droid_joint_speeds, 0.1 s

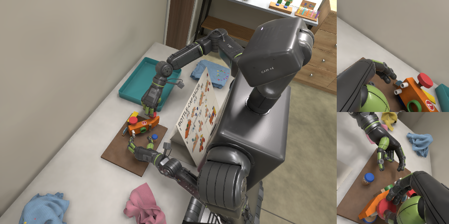R joints 73 57 -97 110 98 -43 -42, 384 -145 132, 0 0 -100, 8 100 0, 16, tips 15 31 124, 23 62 125, 6 62 125, -10 40 66, -22 39 60. L joints -28 -7 -21 110 -26 -11 87, 376 -5 86, 55 -75 -36, -81 -59 -1, 62, tips 14 -9 124, 24 -85 125, 6 -85 125, -10 -40 66, -22 -39 59. Torso joints 475. Base. Camera 132 454 963, 17 -60 -78, -91 -40 11

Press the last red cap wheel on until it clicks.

[0.00, 0.02, 0.00, 0.01, 0.00, 0.00, -0.01, 0.77, 0.000, 0.000, 0.000, -0.001, 0.010, 0.004, -0.001, 0.012, 0.003, 0.000, 0.000, 0.000, 0.000, 0.000, 0.000, 0.00, 0.00, 0.00, 0.00, 0.00, 0.00, 0.00, 0.35, 0.000, 0.000, 0.000, 0.000, 0.000, 0.000, 0.000, 0.000, 0.000, 0.000, 0.000, 0.000, 0.000, 0.000, 0.000, -0.001, 0.000, 0.000, 0.00]
